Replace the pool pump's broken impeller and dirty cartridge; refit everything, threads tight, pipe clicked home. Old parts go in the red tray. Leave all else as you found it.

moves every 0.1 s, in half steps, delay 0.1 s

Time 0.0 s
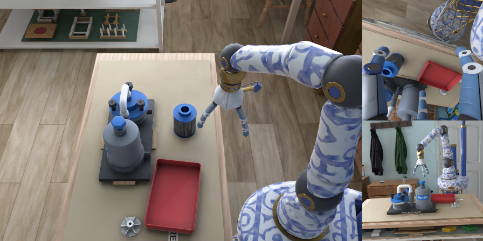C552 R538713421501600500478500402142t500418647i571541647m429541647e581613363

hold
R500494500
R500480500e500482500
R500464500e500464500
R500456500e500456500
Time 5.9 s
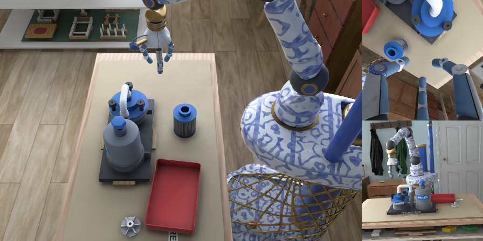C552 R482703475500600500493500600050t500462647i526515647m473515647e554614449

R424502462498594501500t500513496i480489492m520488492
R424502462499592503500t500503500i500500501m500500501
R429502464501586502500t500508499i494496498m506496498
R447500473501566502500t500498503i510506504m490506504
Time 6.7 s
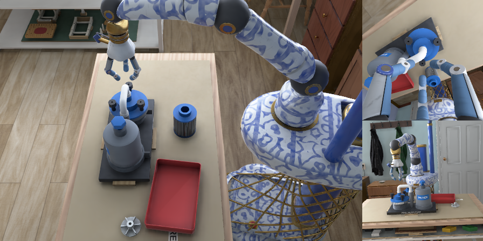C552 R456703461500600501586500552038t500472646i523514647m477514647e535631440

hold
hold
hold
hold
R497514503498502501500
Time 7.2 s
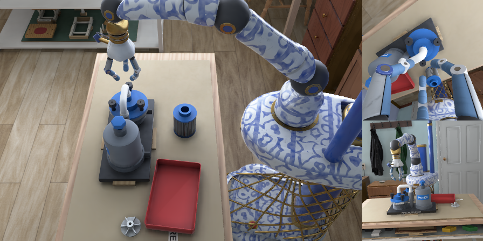C552 R456703461500600501585500552040t500472646i524514647m476514647e535631440

R492532507
R490546509500502500500
R492556507
R495558504500502500500
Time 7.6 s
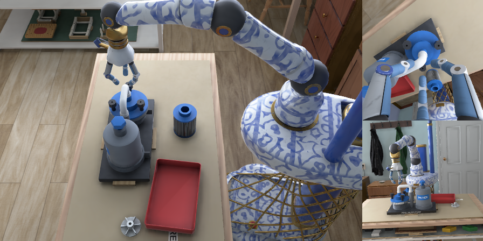C552 R454711463500600500586500551040t500472646i524514647m476514647e533633441

R499556503
R500546500
R500534500
R500516500
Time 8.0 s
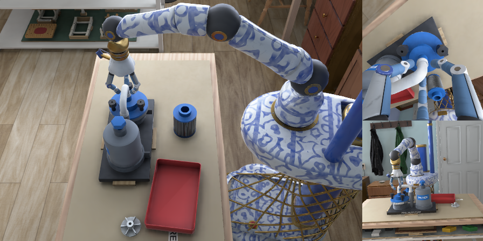C552 R454723463500600500587500550040t500472646i524514647m476514647e530637441

R500504500
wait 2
Rt500502500i497498500m503498500
R500498500500502500500t500505500i495497500m505497500
hold
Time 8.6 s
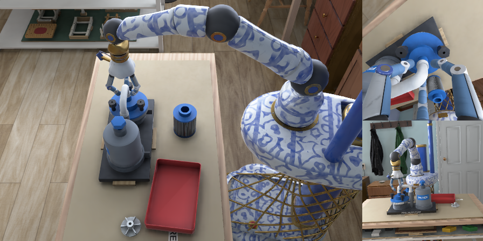C552 R454724463500600500587500550039t500472646i524514647m476514647e529638441

Rt500505500i495497500m505497500
Rt500505500i495497500m505497500
Rt500505500i495497500m505497500
Rt500505500i495497499m501499499
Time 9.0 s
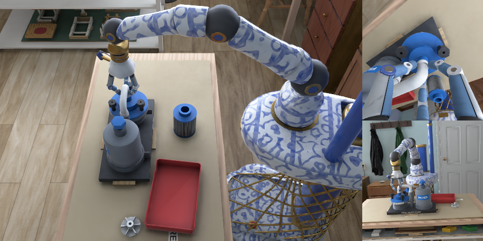C552 R454724463500600500587500549024t500479646i517510647m482510647e529638441

Rt500505500i495497499m500500499
Rt500502500i499499500
Rt500511494i485491491m518490491
Rt500520489i474485482m529483482
Rt500523486i470483477m533481477
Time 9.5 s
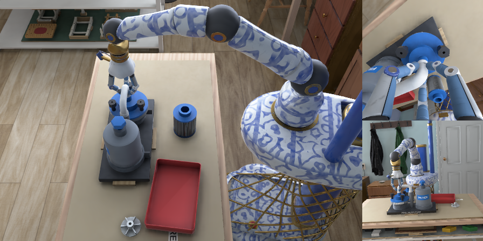C552 R454724463500600500587500549017t500484646i513508646m484509646e529638441

R500492500m531482477
R500486500500498500500
R500478500t500524485i469483475m532482475
R500468500t500527482i466481471m536480471
R503474501t500522487i471484478m531482478
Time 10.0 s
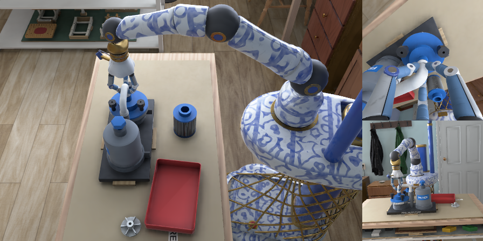C552 R454722463500600500587500550016t500484646i513507646m484509646e530637441

R500480500
R500480500t500523486i469483476m532481476
R500480500t500526483i466482471m536479471
R503488501t500529480i463480467m539478466
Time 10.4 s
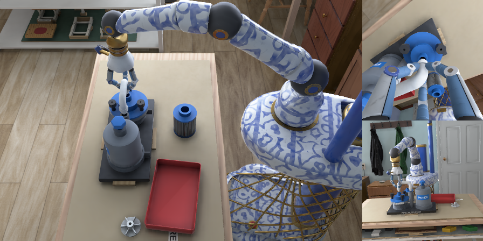C552 R454717463500600500587500550016t500484645i513507646m484509646e531636441

Rt500530479i462479465m540477464
R500498500
hold
R503500501t500528481i464480467m538478467
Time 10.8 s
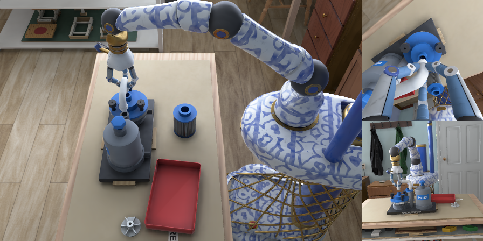C552 R454715463500600500587500550016t500485645i513508646m484509646e531635441

R516498516t500525484i467482472m535479472
R533496531t500523486i469483475m533480475
R552496550t500522487i470484477m531481477
R567496562t500521488i471485479m530482479
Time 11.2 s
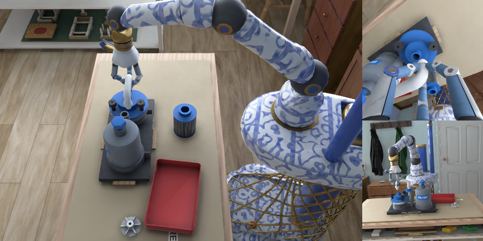C552 R461715470500600500587500550016t500485645i513508646m484509646e535630443

R572496567t500515492i477489485m524486485
R575496568i478489486
R574500571t500517491i476488484m526485483
R574508571t500519490i474487482m529484481
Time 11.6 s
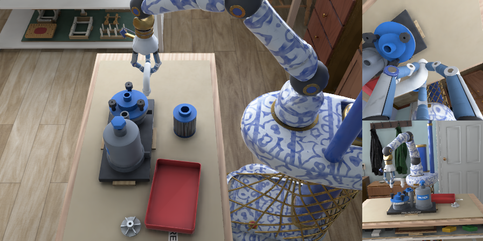C552 R475714483500600500586501550017t500484645i513508646m484509647e542623447

R572524567t500517491i477488485m526486484
R567538562t500514493i480491488m522488487
R564548561t500516492i478489486m524486485
R565552563t500518490i476488483m527485482
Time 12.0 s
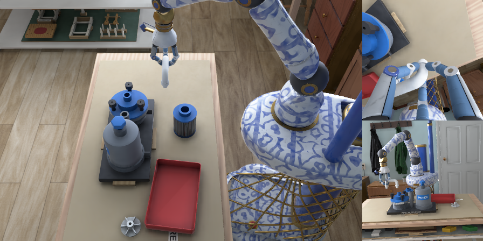C552 R490721498500600500586500550017t500484646i513508646m484509647e548620453

R564554561t500519489i475487482m528485481
R564554559i475488483
R564554559
R564552561
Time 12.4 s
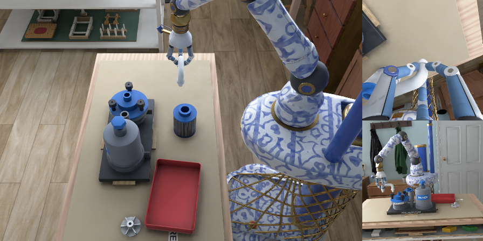C552 R506735513500600499586500550017t500484645i513508646m484509647e548622464

R564552559
R564552559
R555548553
R545542542502502499500
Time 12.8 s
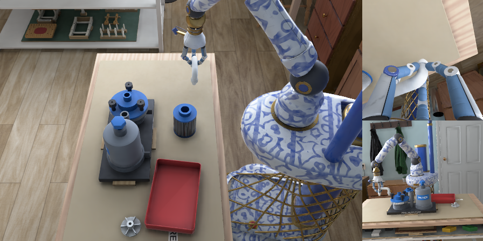C552 R520746526500600499586500550017t500484645i513508646m484509647e549627475

R528542527
R514546512
R506536504
R503524501t499516492i478489486m525486485
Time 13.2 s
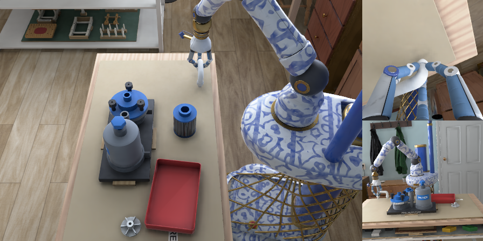C552 R524755530500600500587500550017t500484645i513508646m484509647e548632480

R500512500t499514493i480491488m522488487
Rt499512494i482492490m521489488
Rt499514493i479491488m523487486
Rt499517491i477489485m526486483
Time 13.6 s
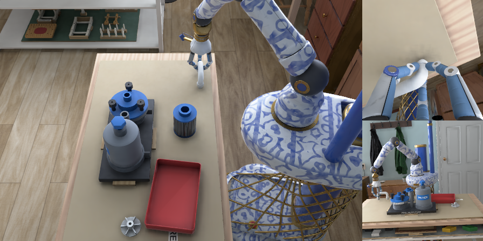C552 R524756530500600500587500550018t500483646i513508646m483509647e548633481

Rt500514493i481491489m521489488
Rt500505498i493497497m507496497
R500500500t500499500i501500500m499500500
Rt500498500i501501500m499501500
Rt500498500i501501500m499501500
R500500500500502500500t500498500i502501500m498501500
Rt500494500i506504500m496503500
R500496500t500491500i509505500m494504500
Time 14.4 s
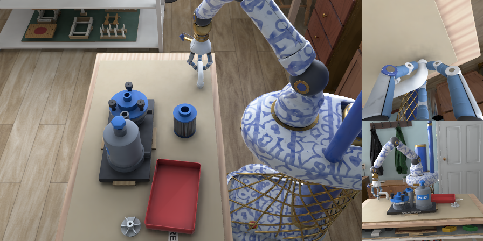C552 R524757530500600500587500549025t500479646i516510646m481511647e548633481

R500490500
R500478500500498500500t500496501
R500464500
R499450498
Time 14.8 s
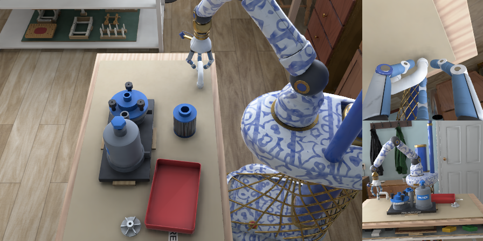C552 R524753530500600500587500550039t500472646i524514646m476514647e548632480

R499440498
R496436493500502500500
R489442485500504500500
R474458466500510500500
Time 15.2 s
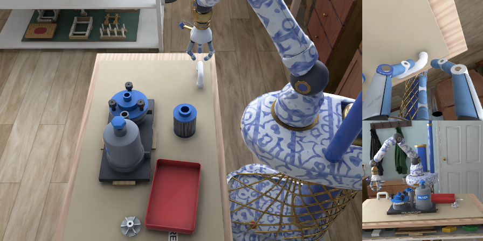C552 R523740529500600500587500549040t500472647i524514646m476514647e552625475

R460472450500516500500
R449480435498522501500
R442480424498526501500e489488453
R438480419499528498500e488490451
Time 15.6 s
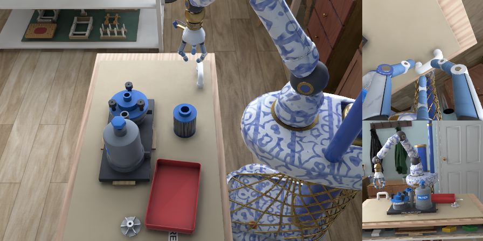C552 R514734517500600500593500536040t500472647i524514646m476514647e551621466

R435482418499528498500e485494448
R435482418498526501500e485498448
R435480418498528501500
R438480419498528501500
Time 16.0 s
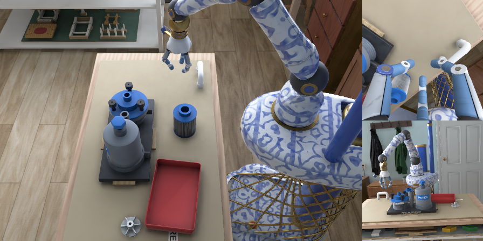C552 R498729496500600500599500513040t500472647i524514646m476514647e548619451

R435480418498528501500
R437480417500526500500
R437480417500526500500
R439482421498528501500
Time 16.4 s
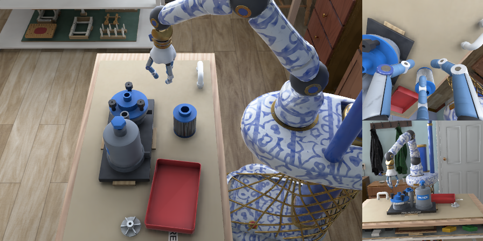C552 R486725480500600501600500495040t500472647i524514646m476514647e545620443

R437484422498528501500
R439488421500526500500
R444492426500524500500e474528454
R457498445498518501500e478528457
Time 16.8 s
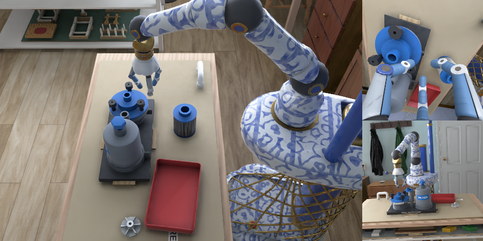C552 R472722463500600501597500474040t500472647i524514646m476514647e541624433

R471504463498512501500e481528462
R486504482e489518474
hold
hold
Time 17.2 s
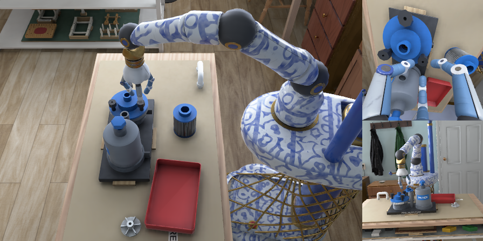C552 R467722455500600500594500467040t500472647i524514646m476514647e537630425

R501500502
R500500500500502500500
hold
hold
